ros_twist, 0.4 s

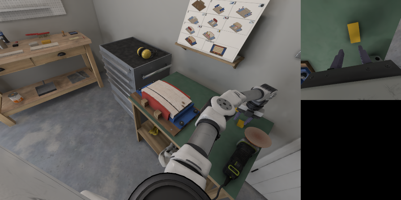R 848 -327 62, -5 1 -100, -30 -95 1, 45. Base. Head 22 45. Camera 245 31 663, 66 27 -71, 37 -93 0

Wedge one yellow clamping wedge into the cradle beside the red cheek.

twist: {linear: {x: 0.014, y: -0.045, z: -0.049}, angular: {x: -0.01, y: -0.07, z: -0.07}}
gripper: {position: 0.045}
cmd_vel: {linear: {x: 0.000, y: 0.000}, angular: {z: 0.000}}
head: {pan: 0.00, tilt: 0.00}
